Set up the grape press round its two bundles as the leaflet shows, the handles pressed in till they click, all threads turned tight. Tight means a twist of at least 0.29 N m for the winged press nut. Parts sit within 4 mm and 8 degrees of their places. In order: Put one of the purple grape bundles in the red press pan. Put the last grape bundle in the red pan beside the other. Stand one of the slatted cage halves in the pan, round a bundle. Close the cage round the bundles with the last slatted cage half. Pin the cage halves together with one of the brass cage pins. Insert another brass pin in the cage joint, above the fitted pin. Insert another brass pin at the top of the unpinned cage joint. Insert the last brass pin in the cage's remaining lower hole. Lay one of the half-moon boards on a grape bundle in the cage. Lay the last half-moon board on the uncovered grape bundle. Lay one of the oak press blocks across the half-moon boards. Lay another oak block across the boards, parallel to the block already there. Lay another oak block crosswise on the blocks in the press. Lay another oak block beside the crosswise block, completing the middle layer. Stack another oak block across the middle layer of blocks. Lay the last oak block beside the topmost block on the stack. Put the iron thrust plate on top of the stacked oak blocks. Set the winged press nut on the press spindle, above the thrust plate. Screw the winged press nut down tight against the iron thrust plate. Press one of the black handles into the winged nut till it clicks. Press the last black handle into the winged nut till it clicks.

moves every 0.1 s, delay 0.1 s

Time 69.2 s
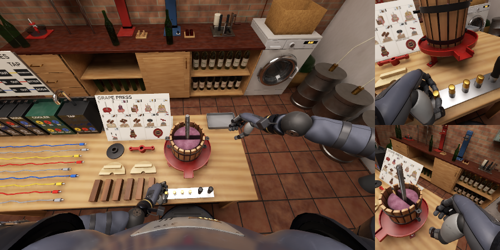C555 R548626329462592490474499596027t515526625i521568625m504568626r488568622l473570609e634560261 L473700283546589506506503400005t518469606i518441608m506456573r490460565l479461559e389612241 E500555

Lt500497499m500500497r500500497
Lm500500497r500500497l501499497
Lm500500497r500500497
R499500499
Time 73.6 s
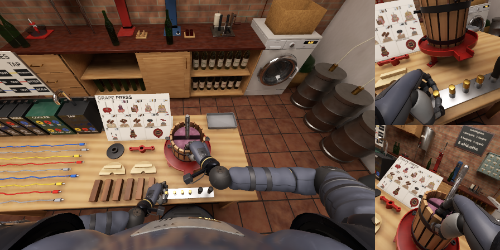C555 R500652318464589529480462590005t516536624i521558626m505554625r487553622l472561609e602607274 L473700283546589506506503400005t518467606i518441608m507455565r490458557l479459552e389612241 E500555

hold
R501499496
R503499490500499500500
R504498486500497500500
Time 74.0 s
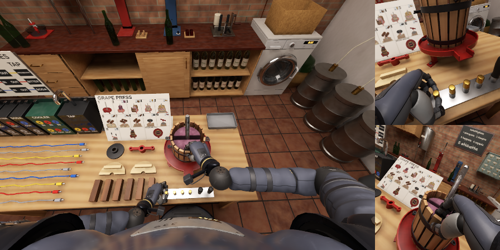C555 R500652317464589529480462591005t516536624i521558626m505554625r487553622l473561609e602607273 L474700283546589506506503400005t518467606i518441608m507455565r490458557l479459552e389612241 E500555

R504498486500497500500
R502499493498498499500
R499500500496499498500t500526489i500483493m500496498
R497499506495500498500
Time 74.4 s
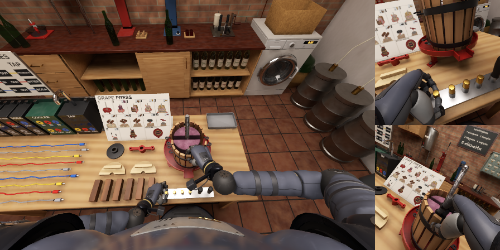C555 R501652313464590525476465591005t516537624i521559626m505554625r488552622l473560609e604606272 L473700283545589506506503400005t518467606i518441608m507455565r490458557l479459552e389612241 E500555

R497500507495500498500
hold
R500500501499500499500
hold
